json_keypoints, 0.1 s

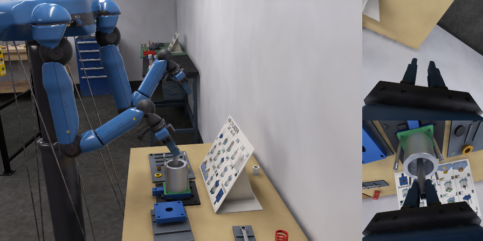R 447 -15 203, 47 17 -87, -34 94 0, 19. L 381 469 336, 40 33 -85, -64 77 0, 28. Base. Camera 870 -1439 843, -25 91 -32, 97 26 -3
{"right": {"points": [391.2, -35.8, 306.8, 454.1, -33.6, 202.8, 440.6, 3.5, 202.9]}, "left": {"points": [332.5, 429.3, 438.4, 365.1, 487.6, 335.8, 396.1, 450.4, 336.0]}, "base": [0.0, 0.0, 0.000]}

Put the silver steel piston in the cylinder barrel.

{"right": {"points": [390.5, -35.9, 297.9, 449.8, -25.2, 193.6, 442.8, -6.0, 193.6]}, "left": {"points": [332.1, 429.3, 438.5, 364.8, 487.6, 336.0, 395.8, 450.4, 336.1]}, "base": [0.0, 0.1, 0.000]}
